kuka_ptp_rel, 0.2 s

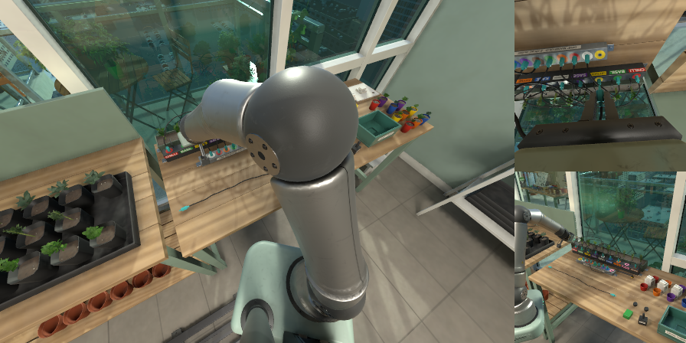R joints -60 22 -6 108 -36 14 49, 424 484 181, 50 41 -77, -63 78 0, 13. Torso joints 464. Base. Head 11 56. Camera 2 164 664, 55 11 -83, 20 -98 0

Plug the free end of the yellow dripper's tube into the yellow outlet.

PTP_REL {A1 -14.59, A2 4.87, A3 -17.21, A4 2.35, A5 -6.36, A6 -9.92, A7 11.55}
GRIP(0.2)
